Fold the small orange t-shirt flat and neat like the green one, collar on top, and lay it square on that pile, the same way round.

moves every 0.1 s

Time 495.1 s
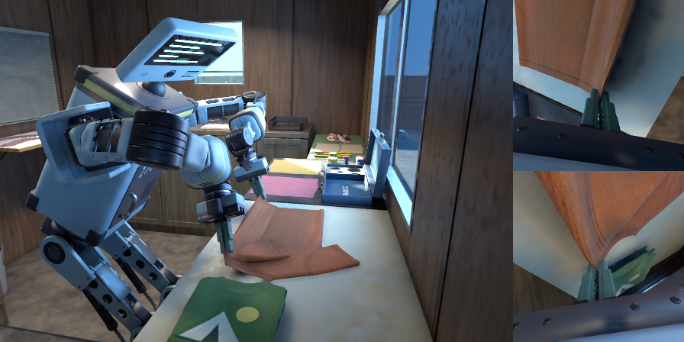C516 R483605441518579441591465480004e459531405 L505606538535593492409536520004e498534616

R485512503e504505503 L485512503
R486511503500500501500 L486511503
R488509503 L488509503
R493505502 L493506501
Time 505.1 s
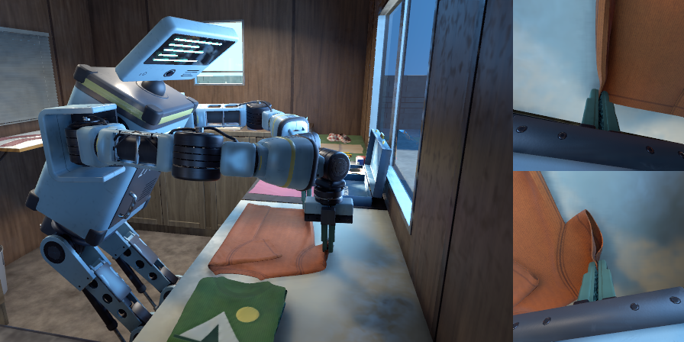C516 R544606449504600499598496479003e473541422 L542610530504600499402505522003e503541596

R485480503499500497500e489482483 L497493501499500497500e499491507
R483480503500500497500 L496493501499500497500
R483479503500500497500 L496492500499500496500
R481481504499500497500 L495494501499500495500
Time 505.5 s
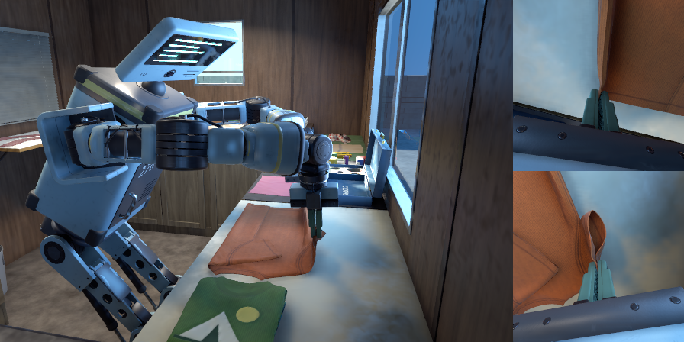C516 R537598450509600498597491479003e467534414 L540607530510599498403510521003e502538600

R481481504499500497500 L495494501499500495500
R480482504499500497500 L494494501499500495500
R479484504500500496500 L494494502499500495500
R478486505500500496500 L494495501499500495500
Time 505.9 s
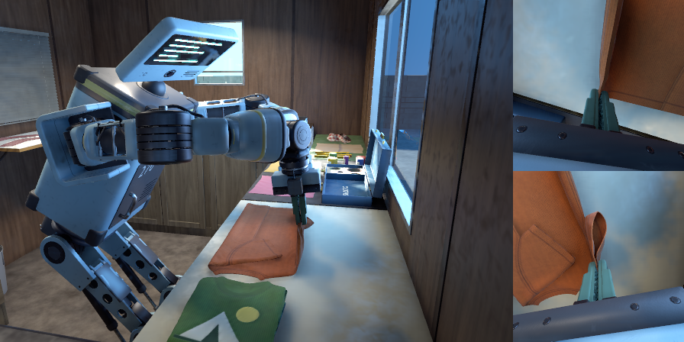C516 R528590452515599497597485479003e461530407 L537605531518598496404518521003e501535604

R478488505499500496500 L494496501499500495500
R478492505499500496500 L494497501499500495500
R478494505499500496500 L493498501499500495500
R477498505499500496500e488494491 L493499502499500495500
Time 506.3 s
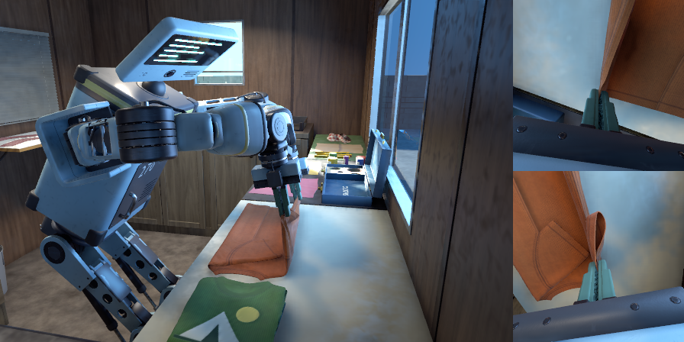C516 R518587455521598495595479479003e455527402 L534603531525597495406526521003e501534607

R477501504499500496500 L494500502499500494500
R477504505499500496500 L494501502499500494500
R478507505499500496500 L493502501499500495500
R479510504500500496500 L493502501499500495500
